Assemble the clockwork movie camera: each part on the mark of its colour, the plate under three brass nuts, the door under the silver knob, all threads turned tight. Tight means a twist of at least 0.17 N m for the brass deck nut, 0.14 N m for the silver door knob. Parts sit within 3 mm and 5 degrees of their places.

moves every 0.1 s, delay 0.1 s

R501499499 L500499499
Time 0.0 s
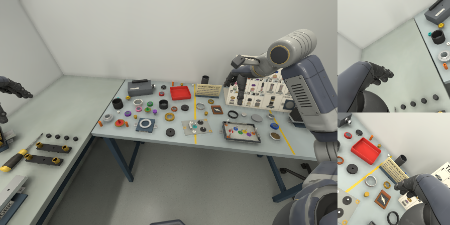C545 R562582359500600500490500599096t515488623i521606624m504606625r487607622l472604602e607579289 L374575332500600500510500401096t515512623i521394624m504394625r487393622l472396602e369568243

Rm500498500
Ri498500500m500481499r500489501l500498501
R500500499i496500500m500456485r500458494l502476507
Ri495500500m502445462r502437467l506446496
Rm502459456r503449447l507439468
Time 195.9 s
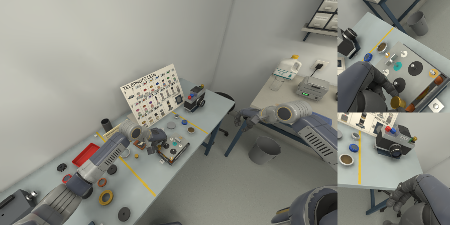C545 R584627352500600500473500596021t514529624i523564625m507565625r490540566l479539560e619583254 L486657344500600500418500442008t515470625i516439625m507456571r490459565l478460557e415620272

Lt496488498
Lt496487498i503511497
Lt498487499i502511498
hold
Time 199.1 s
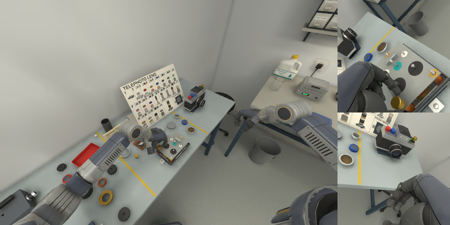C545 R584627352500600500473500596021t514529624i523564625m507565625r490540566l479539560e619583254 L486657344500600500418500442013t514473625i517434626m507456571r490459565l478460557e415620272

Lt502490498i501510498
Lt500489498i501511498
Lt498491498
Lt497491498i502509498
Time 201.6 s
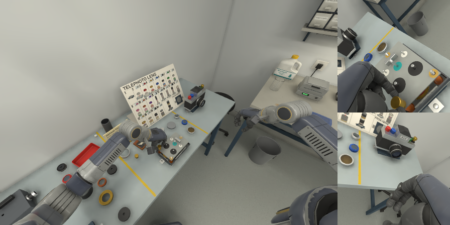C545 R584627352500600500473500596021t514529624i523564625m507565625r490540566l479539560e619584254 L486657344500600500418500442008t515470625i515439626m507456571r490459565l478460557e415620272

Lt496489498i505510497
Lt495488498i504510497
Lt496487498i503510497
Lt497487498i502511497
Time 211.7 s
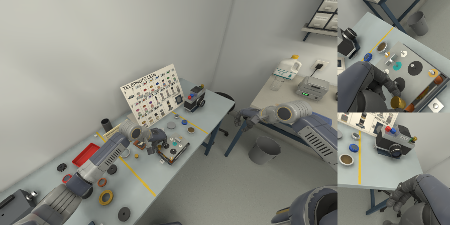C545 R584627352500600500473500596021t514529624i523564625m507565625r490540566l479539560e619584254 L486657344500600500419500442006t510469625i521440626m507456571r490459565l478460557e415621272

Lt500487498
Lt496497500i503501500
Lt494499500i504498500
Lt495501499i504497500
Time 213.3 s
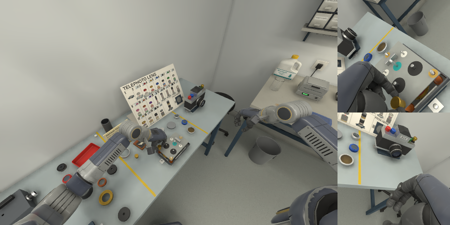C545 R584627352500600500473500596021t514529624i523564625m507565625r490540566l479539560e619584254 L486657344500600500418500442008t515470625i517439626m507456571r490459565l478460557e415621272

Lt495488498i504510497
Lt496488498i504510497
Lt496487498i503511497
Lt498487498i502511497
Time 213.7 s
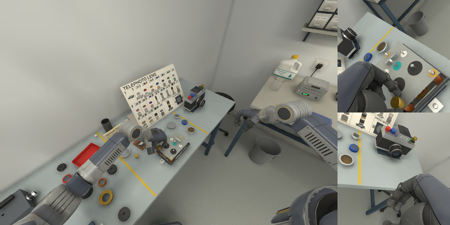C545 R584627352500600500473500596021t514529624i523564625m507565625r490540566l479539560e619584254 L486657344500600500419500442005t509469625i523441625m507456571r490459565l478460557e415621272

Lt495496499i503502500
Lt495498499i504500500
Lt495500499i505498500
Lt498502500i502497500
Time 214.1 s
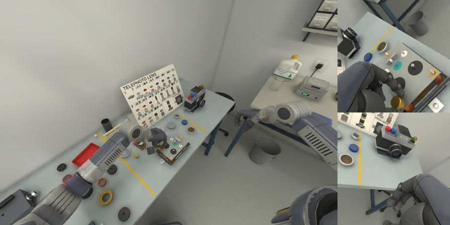C545 R584627352500600500473500596021t514529624i523564625m507565625r490540566l479539560e619583254 L486657344500600500419500442002t501466624i529443625m507456571r490459565l478460557e415621272

Lt504506500i496494500
Lt511508500i489492500
Lt514507500i486494500
Lt511502500i490498500
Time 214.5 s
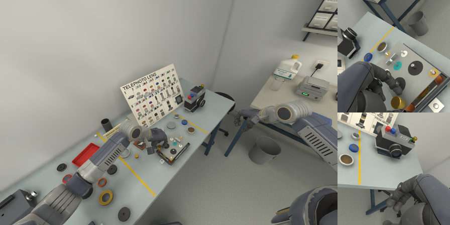C545 R584627352500600500473500596021t514529624i523564625m507565625r490540566l479539560e619583254 L486657344500600500419500442013t511473625i520435625m507456571r490459565l478460557e415621272

Lt506496500i495504500
Lt502491499i500509499
Lt501489498i501512498
Lt499491498i502510498
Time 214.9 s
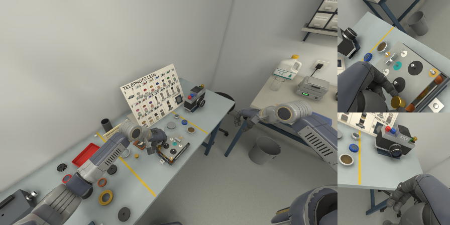C545 R584627352500600500473500596021t514529624i523564625m507565625r490540566l479539560e619583254 L486657344500600500418500442008t516470625i515439626m507456571r490459565l478460557e415621272

Lt498491498
Lt497491498i503509497
Lt496490498i504509497
Lt495489498i504510497
Lt496488498i504510497
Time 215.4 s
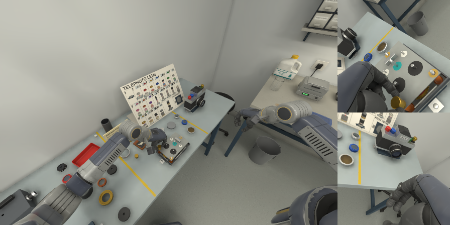C545 R584627352500600500473500596021t514529624i523564625m507565625r490540566l479539560e619583254 L486657344500600500419500442008t513470625i519440626m507456571r490459565l478460557e415621272

Lt496487498i503511497
Lt498487498i502511497
hold
Lt496497500i503501500
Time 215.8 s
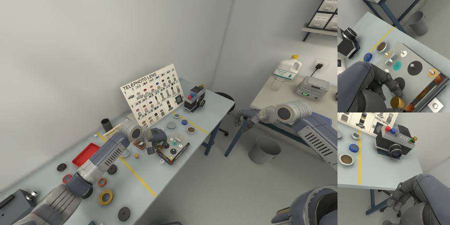C545 R584627352500600500473500596021t514529624i523564625m507565625r490540566l479539560e619584254 L486657344500600500419500442003t506467625i525443625m507456571r490459565l478460557e415621272

Lt495500500i505498500
Li504497500
Lt501504499i499495500
Lt508507499i492493500
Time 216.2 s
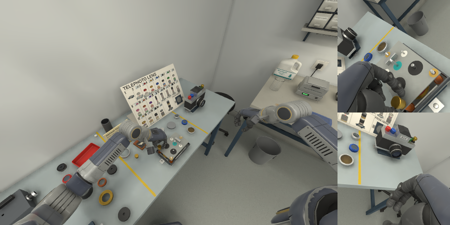C545 R584628352500600500473500596021t514529624i523564625m507565625r490540566l479539560e619583254 L486657344500600500419500442003t501467625i530441625m507456571r490459565l478460557e415621272

Lt513507500i487493500
Lt513505500i488496500
Lt508499500i493502500
Lt504493499i499508499
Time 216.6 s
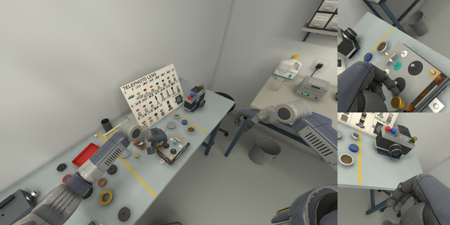C545 R584627352500600500473500596021t514529624i523564625m507565625r490540566l479539560e619583254 L486657344500600500418500442014t515474625i516434625m507456571r490459565l478460557e415621272

Lt501489498i501511498
Lt499490498i502510498
Lt498491498i501509498
Lt497491498i502509498
Lt496490498i503509497
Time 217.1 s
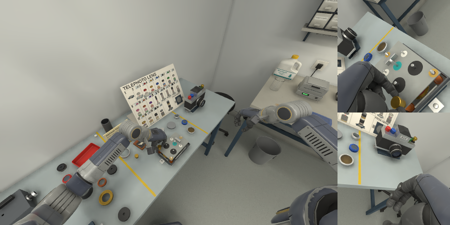C545 R584627352500600500473500596021t514529624i523564625m507565625r490540566l479539560e619583254 L486657344500600500418500442008t515470625i516439626m507456571r490459565l478460557e415621272

Lt496489498i505510497
Lt496488498i505510497
Lt496487498i504511497
Lt497487498
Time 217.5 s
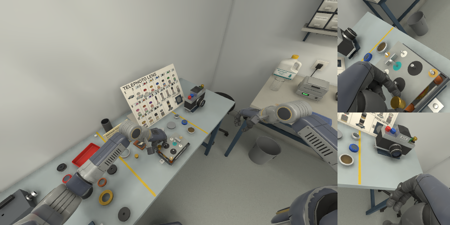C545 R584627352500600500473500596021t514529624i523564625m507565625r490540566l479539560e619584254 L486657344500600500419500442007t511469625i521440626m507456571r490459565l478460557e415621272

Li501510497
Lt496496499i503502500
Lt495499499i504499500
Lt495500500i504497501
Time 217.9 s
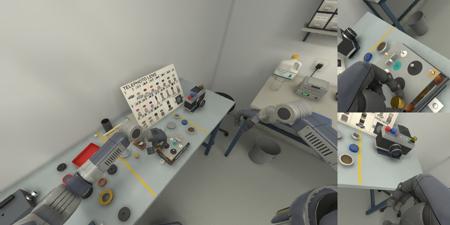C545 R584627352500600500473500596021t514529624i523564625m507565625r490540566l479539560e619584254 L486657344500600500419500442002t504466625i527444625m507456571r490459565l478460557e415621272

Lt499503500i501496500
Lt505506500i495493500
Lt512507500i489493500
Lt514506500i486494500
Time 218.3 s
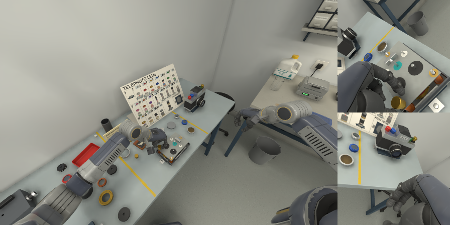C545 R584627352500600500473500596021t514529624i523564625m507565625r490540566l479539560e619583254 L486657344500600500419500442006t502468625i528439625m507456571r490459565l478460557e415621272

Lt511501500i491499500
Lt505495499i496505499
Lt502490498i501511498
Lt500489498i501512498
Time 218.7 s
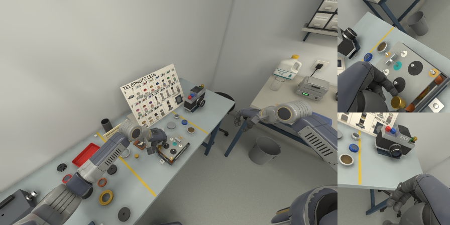C545 R584627352500600500473500596021t514529624i523564625m507565625r490540566l479539560e619583254 L486657344500600500418500442010t516471625i515437625m507456571r490459565l478460557e415621272

Lt498491498
Lt497491498i502509498
L499500499t496490498i503509497
Lt496490498i504509497
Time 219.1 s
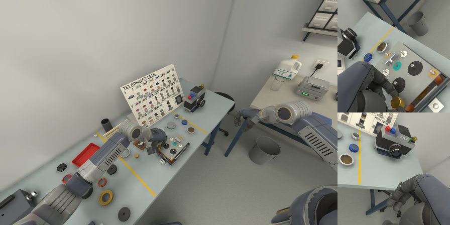C545 R584627352500600500473500596021t514529624i523564625m507565625r490540566l479539560e619584254 L486657344500600500418500442008t515470625i516439626m507456571r490459565l478460557e415621272

Lt496489498i505510497
Lt496488498i504510497
Lt496487498i503511497
Lt498487498i502511497
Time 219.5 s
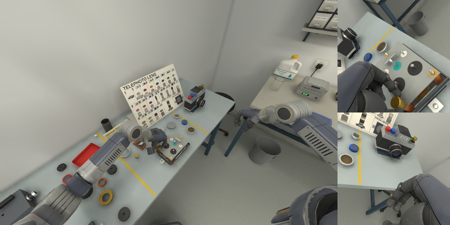C545 R584627352500600500473500596021t514529624i523564625m507565625r490540566l479539560e619584254 L486657344500600500419500442006t509469625i523441625m507456571r490459565l478460557e415621272

hold
Lt495498499i503500500
Lt494500500i504497501
Lt496502500i503496501
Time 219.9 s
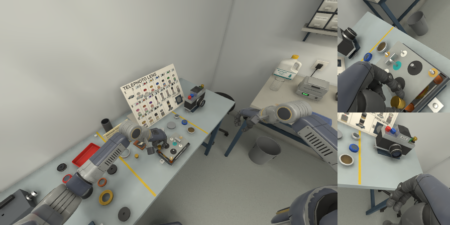C545 R584627352500600500473500596021t514529624i523564625m507565625r490540566l479539560e619583254 L486657344500600500419500442002t503466625i528444625m507456571r490459565l478460557e415621272

Lt503505500i498494500
Lt510507500i491493500
Lt514507500i486493500
Lt512503500i489497500
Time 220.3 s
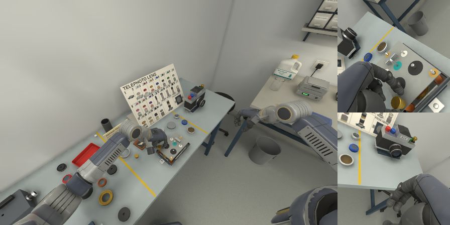C545 R584627352500600500473500596021t514529624i523564625m507565625r490540566l479539560e619583254 L486657344500600500419500442011t507471625i524436626m507456571r490459565l478460557e415621272

Lt507498499i494503499
Lt503492498i499509498
Lt501489498i501512498
Lt499490498
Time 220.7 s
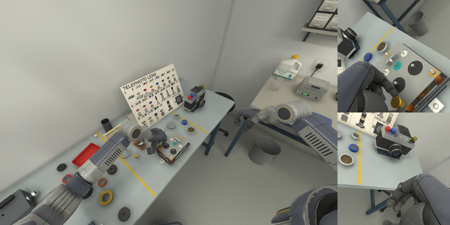C545 R584627352500600500473500596021t514529624i523564625m507565625r490540566l479539560e619583254 L486657344500600500418500442010t516471624i515438625m507456571r490459565l478460557e415621272

Lt498491498
Lt497491498i503509497
Lt496490498i504509497
Lt496489498i505510497
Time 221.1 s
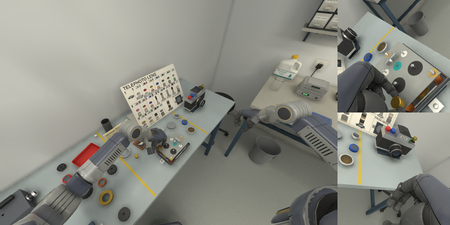C545 R584627352500600500473500596021t514529624i523564625m507565625r490540566l479539560e619583254 L486657344500600500419500442008t514470625i517439626m507456571r490459565l478460557e415621272

Lt496488498i504510497
Lt497487498i504511497
Lt498487498
Li501511498
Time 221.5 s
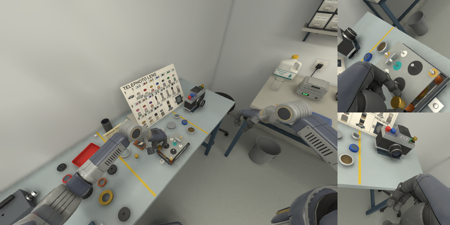C545 R584627352500600500473500596021t514529624i523564625m507565625r490540566l479539560e619584254 L486657344500600500419500442004t507468625i524442625m507456571r490459565l478460557e415621272

Lt497497500i503501500
Lt496500500i504499500
Lt496501500i504497500
Lt500504500i500495500
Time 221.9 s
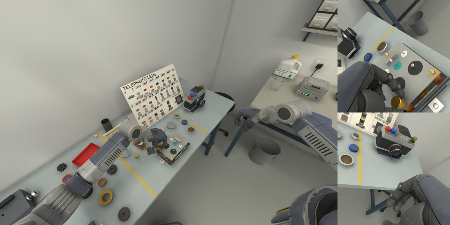C545 R584627352500600500473500596021t514529624i523564625m507565625r490540566l479539560e619583254 L486657344500600500419500442002t502466625i528443625m507456571r490459565l478460557e415621272

Lt507507500i494493500
Lt513507500i488493500
Lt514505500i487495500
Lt509500500i492500500
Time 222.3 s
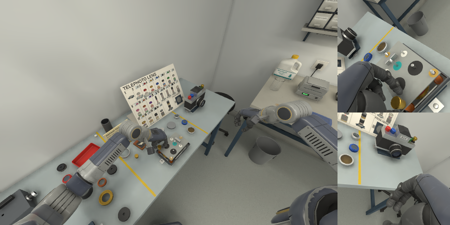C545 R584627352500600500473500596021t514529624i523564625m507565625r490540566l479539560e619583254 L486657344500600500418500442012t510473625i521435626m507456571r490459565l478460557e415621272

Lt504494499i497506499
Lt501489498i500511498
Lt498490498i501511498
Lt498491498
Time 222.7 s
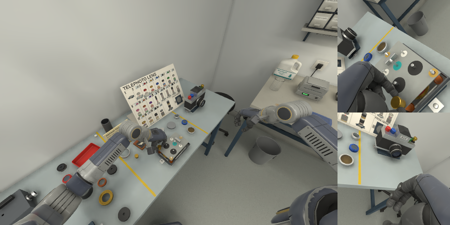C545 R584627352500600500473500596021t514529624i523564625m507565625r490540566l479539560e619583254 L486657344500600500418500442008t516470625i515438625m507456571r490459565l478460557e415621272

Lt497491498i502509498
Lt497490498i503509497
Lt496489498i504509497
Lt496488498i505510497
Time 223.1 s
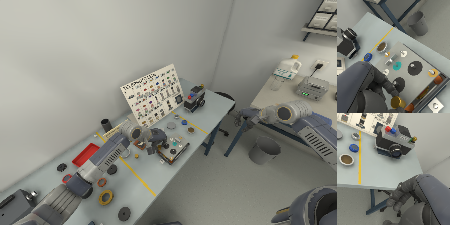C545 R584627352500600500473500596021t514529624i523564625m507565625r490540566l479539560e619583254 L486657344500600500419500442008t513470625i518439625m507456571r490459565l478460557e415621272

Lt496487498i505510498
Lt497487498i503511498
Lt499487498i502511497
Lt496496499i503502499
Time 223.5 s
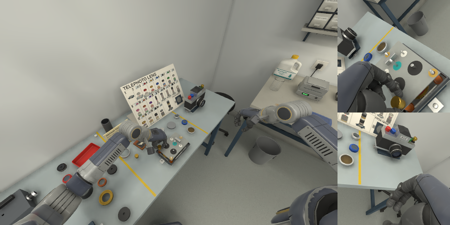C545 R584627352500600500473500596021t514529624i523564625m507565625r490540566l479539560e619584254 L486657344500600500419500442003t506467625i525443626m507456571r490459565l478460557e415621272

Lt495498500i503500500
Lt495500499i504497500
Lt498502500i502496500
Lt504506500i497494500
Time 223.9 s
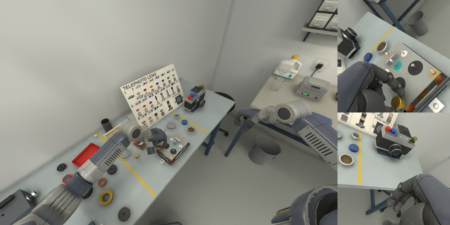C545 R584628352500600500473500596021t514529624i523564625m507565625r490540566l479539560e619583254 L486657344500600500419500442003t500466625i530442625m507456571r490459565l478460557e415621272

Lt511508500i490493500
Lt515506500i486494500
Lt512502499i490498500
Lt506497499i495504499
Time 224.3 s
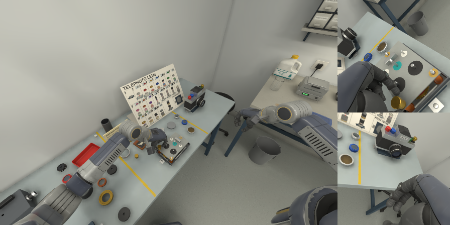C545 R584627352500600500473500596021t514529624i523564625m507565625r490540566l479539560e619583254 L486657344500600500418500442014t515473625i516434626m507456571r490459565l478460557e415621272

Lt502491499i500510499
Lt500489498i501512498
Lt498491498
hold
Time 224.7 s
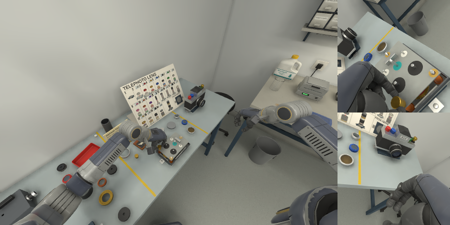C545 R584627352500600500473500596021t514529624i523564625m507565625r490540566l479539560e619583254 L486657344500600500418500442008t516470625i515439626m507456571r490459565l478460557e415621272

L499500499t497491498i503509497
Lt496490498i504509497
Lt495489498i505510497
Lt495488498i504510497
Lt496487498i504511497
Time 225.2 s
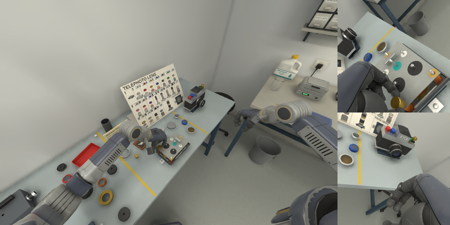C545 R584627352500600500473500596021t514529624i523564625m507565625r490540566l479539560e619584254 L486657344500600500419500442007t511469625i520440626m507456571r490459565l478460557e415621272

Lt497487498
Li501510497
Lt496497499i503501500
Lt495500500i505498501
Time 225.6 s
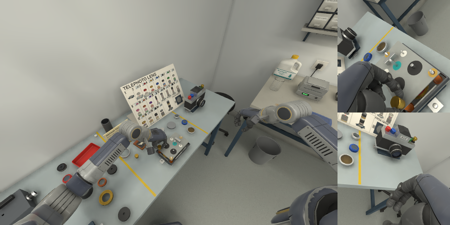C545 R584627352500600500473500596021t514529624i523564625m507565625r490540566l479539560e619584254 L486657344499600500419499442002t505466625i526444625m507456571r490459565l478460557e415621272

Lt496501500i504497501
Lt501504500i499494500
Lt508507500i492493500
Lt514507500i487493500
